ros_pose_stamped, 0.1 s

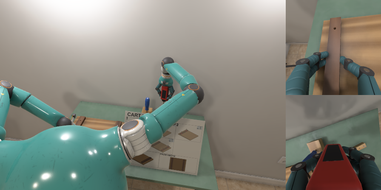R 490 -511 219, 2 -3 -100, -59 -81 2, 35, tips 0 -26 145, 12 26 146, -12 27 146. L 450 81 40, 56 1 -83, -31 -92 -22, 28, tips 0 23 145, 12 -20 147, -12 -24 146. Base. Camera -359 -167 886, 78 -18 -60, -20 -98 3
right_pose: {position: {x: 0.4902, y: -0.5108, z: 0.2194}, orientation: {x: 0.951, y: -0.308, z: 0.012, w: 0.013}}
right_gripper: {position: 0.0353}
right_thumb: {thumb_x: 0.0000, thumb_y: -0.0258, thumb_z: 0.1445}
right_index: {index_x: 0.0115, index_y: 0.0265, index_z: 0.1461}
right_middle: {middle_x: -0.0115, middle_y: 0.0267, middle_z: 0.1462}
left_pose: {position: {x: 0.4501, y: 0.0814, z: 0.0396}, orientation: {x: -0.938, y: 0.186, z: -0.287, w: 0.060}}
left_gripper: {position: 0.0281}
left_thumb: {thumb_x: 0.0000, thumb_y: 0.0230, thumb_z: 0.1447}
left_index: {index_x: 0.0115, index_y: -0.0199, index_z: 0.1466}
left_middle: {middle_x: -0.0115, middle_y: -0.0243, middle_z: 0.1464}
base: {forward: 0.0000, left: 0.0000, turn_left: 0.000}

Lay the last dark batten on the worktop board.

right_pose: {position: {x: 0.4908, y: -0.5107, z: 0.2213}, orientation: {x: 0.951, y: -0.308, z: 0.013, w: 0.013}}
right_gripper: {position: 0.0203}
right_thumb: {thumb_x: 0.0000, thumb_y: 0.0084, thumb_z: 0.1292}
right_index: {index_x: 0.0115, index_y: -0.0022, index_z: 0.1357}
right_middle: {middle_x: -0.0115, middle_y: -0.0003, middle_z: 0.1370}
left_pose: {position: {x: 0.4501, y: 0.0824, z: 0.0355}, orientation: {x: -0.939, y: 0.187, z: -0.283, w: 0.060}}
left_gripper: {position: 0.0131}
left_thumb: {thumb_x: 0.0000, thumb_y: 0.0098, thumb_z: 0.1409}
left_index: {index_x: 0.0115, index_y: -0.0061, index_z: 0.1417}
left_middle: {middle_x: -0.0115, middle_y: -0.0117, middle_z: 0.1432}
base: {forward: 0.0000, left: -0.0002, turn_left: 0.000}
